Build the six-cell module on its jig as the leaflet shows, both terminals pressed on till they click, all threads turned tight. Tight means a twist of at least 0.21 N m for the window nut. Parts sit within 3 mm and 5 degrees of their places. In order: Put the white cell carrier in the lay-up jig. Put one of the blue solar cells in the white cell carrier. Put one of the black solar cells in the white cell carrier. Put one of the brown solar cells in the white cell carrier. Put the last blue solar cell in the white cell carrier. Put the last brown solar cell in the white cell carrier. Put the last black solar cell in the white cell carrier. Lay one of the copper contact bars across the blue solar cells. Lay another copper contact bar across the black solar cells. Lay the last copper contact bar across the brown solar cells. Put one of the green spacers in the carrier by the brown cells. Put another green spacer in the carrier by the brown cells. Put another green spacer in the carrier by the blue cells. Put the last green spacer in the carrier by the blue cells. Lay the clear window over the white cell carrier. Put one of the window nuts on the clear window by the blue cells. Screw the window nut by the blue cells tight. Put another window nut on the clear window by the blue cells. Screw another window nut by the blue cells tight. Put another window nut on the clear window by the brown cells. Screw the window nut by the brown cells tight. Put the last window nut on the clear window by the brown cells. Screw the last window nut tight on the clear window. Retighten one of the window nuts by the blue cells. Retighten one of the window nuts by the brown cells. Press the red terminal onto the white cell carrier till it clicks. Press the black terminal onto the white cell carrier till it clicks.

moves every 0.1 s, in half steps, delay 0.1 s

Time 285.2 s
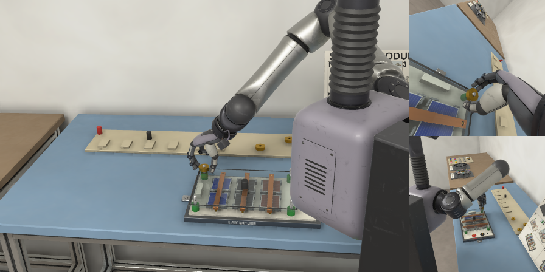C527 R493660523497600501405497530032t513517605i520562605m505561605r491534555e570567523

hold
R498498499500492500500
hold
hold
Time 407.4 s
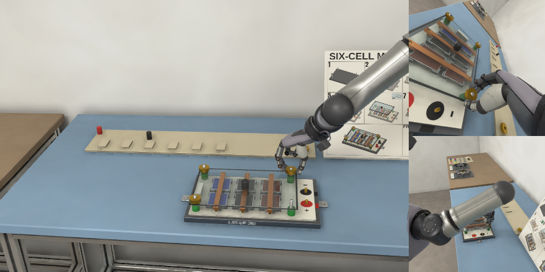C527 R547660515497600501415497553022t512522604i520557605m505555605r492534555e628571501

R498500496500608500500r500500497
R495498497500638500500t504520494
R495498497501652498500r500500498e384514495
R495498497503658499500r500500498
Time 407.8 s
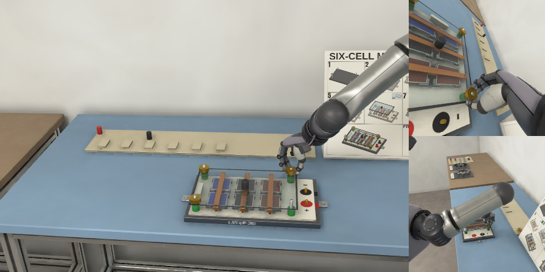C527 R547660515498600502455498589019t511523604i520555604m505553605r492534552e617573501

R495498497503660499500t506521493r500500498
R495498497503662499500
R495498497501662498500r500500498
R494498498501660498500
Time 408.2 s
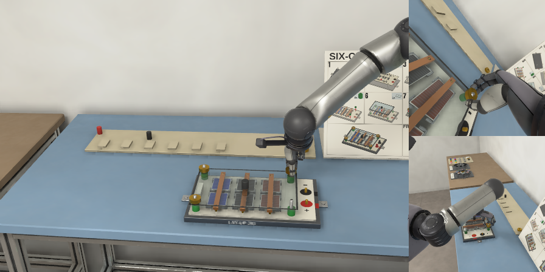C527 R547660514501600503538497592019t510523604i520555604m504553605r492534550e599578499

R494498498500660500500
R496498499500660500500r500501499
R496498499500662500500
R496498502498662499500e457556485
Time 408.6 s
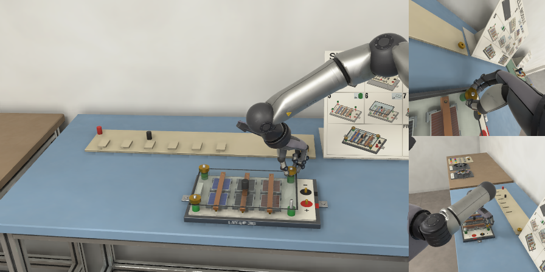C527 R547660514503600501595497532018t510523604i520555604m504553605r492534548e589587496

R496498502498660499500
R496498502500660500500t507520494i498491498r500501499
R499498502500660500500
R501500503500662500500
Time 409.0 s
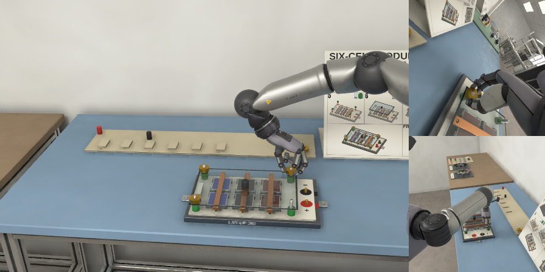C527 R546660514503600498586497449018t513524604i520557605m504553605r492535547e587594496

R502500504500662500500i498489497r499501500
R503500502498662499500
R503498502498662499500
R503498502497662501500t503519493
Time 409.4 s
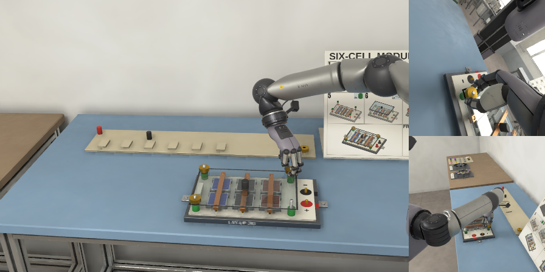C527 R546660515501600498518498402019t514524604i519557605m504553605r491536547e601594502

R503498499499662502500
R503498499499662502500
R502498497498654503500e640468502
R502498497498614503500
